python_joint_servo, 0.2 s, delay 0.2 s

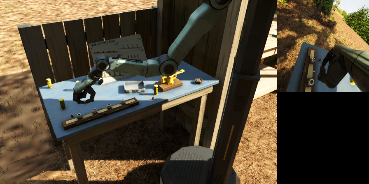R joints -30 28 76 -2 -67 3, 666 350 935, -1 -1 -100, 89 46 -1, 0, tips 22 41 128, 25 67 130, 8 53 78, -14 50 70. Torso joints 751. Base. Camera -4 1171 1641, 33 -78 -53, -93 -38 -2
arm.servo_j([-0.520, 0.480, 1.328, -0.036, -1.176, 0.047])
arm.gripper.move(0.000)
arm.move_thumb(0.022, 0.041, 0.128)
arm.move_index(0.025, 0.067, 0.130)
arm.move_middle(0.008, 0.053, 0.078)
arm.move_ring(-0.014, 0.050, 0.070)
torso.move(0.751)
base.move(0.000, 0.000, 0.000)

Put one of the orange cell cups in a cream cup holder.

arm.servo_j([-0.554, 0.583, 1.113, 0.015, -1.048, -0.029])
arm.gripper.move(0.001)
arm.move_thumb(0.023, 0.044, 0.127)
arm.move_index(0.025, 0.064, 0.128)
